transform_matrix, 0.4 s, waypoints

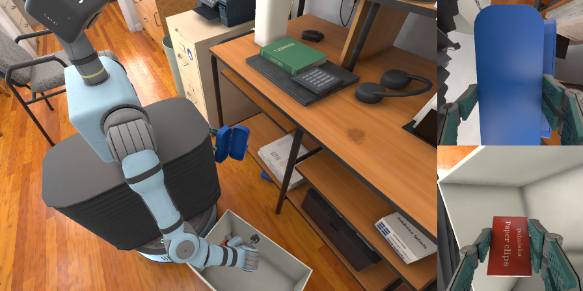R 185 -362 290, -2 51 -86, 7 -86 -51, 48. L 352 9 463, 36 -91 -19, 90 39 -20, 79. Camera 89 -617 1247, 24 60 -76, 87 -47 -10
right matrix: 0.997 0.071 -0.021 0.185 0.072 -0.857 0.510 -0.362 0.018 -0.510 -0.860 0.290; gripper: 0.048
left matrix: -0.256 0.897 0.360 0.352 0.099 0.395 -0.913 0.009 -0.962 -0.198 -0.190 0.463; gripper: 0.079

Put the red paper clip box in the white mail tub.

right matrix: 0.987 0.161 -0.003 0.160 0.157 -0.958 0.239 -0.381 0.036 -0.237 -0.971 0.211; gripper: 0.039
left matrix: -0.232 0.904 0.359 0.351 0.073 0.384 -0.920 0.005 -0.970 -0.187 -0.155 0.480; gripper: 0.070
